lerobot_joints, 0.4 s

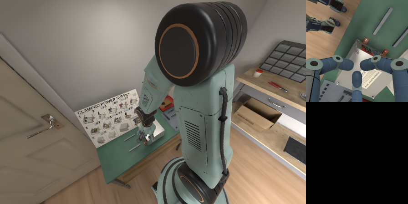R joints -5 13 143 -1 21 6, 290 26 148, -1 0 -100, 100 0 -1, 14, tips 0 -15 133, 13 7 132, -13 8 132. Torso joints 317. Base. Camera 34 165 769, 56 -39 -73, -57 -82 0
{"j1.pos": -4.9, "j2.pos": 12.9, "j3.pos": 142.7, "j4.pos": -0.7, "j5.pos": 20.6, "j6.pos": 5.7, "grip.pos": 10, "thumb_x.pos": 0.0, "thumb_y.pos": -15.3, "thumb_z.pos": 132.6, "index_x.pos": 12.7, "index_y.pos": 7.4, "index_z.pos": 132.3, "middle_x.pos": -13.0, "middle_y.pos": 7.6, "middle_z.pos": 132.4, "t1.pos": 316.9, "forward.pos": 0.0, "left.pos": 0.0, "turn_left.pos": 0.0}

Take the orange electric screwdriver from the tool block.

{"j1.pos": -4.9, "j2.pos": 12.9, "j3.pos": 142.5, "j4.pos": -0.7, "j5.pos": 20.7, "j6.pos": 5.7, "grip.pos": 38, "thumb_x.pos": 0.0, "thumb_y.pos": -41.3, "thumb_z.pos": 147.6, "index_x.pos": 37.7, "index_y.pos": 21.4, "index_z.pos": 148.3, "middle_x.pos": -38.0, "middle_y.pos": 21.6, "middle_z.pos": 148.4, "t1.pos": 316.9, "forward.pos": 0.0, "left.pos": 0.0, "turn_left.pos": 0.0}
